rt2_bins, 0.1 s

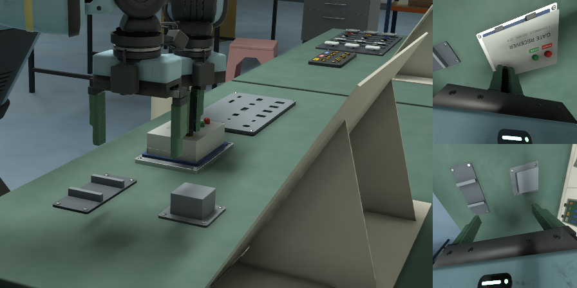R 610 -275 109, 1 0 -100, 100 5 1, 110. L 570 -38 71, 0 -1 -100, 48 88 -1, 13. Base. Camera 1104 -1095 412, -39 87 -30, 90 43 5

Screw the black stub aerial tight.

0 128 128 128 128 128 128 0 128 128 128 128 128 128 190 128 128 128
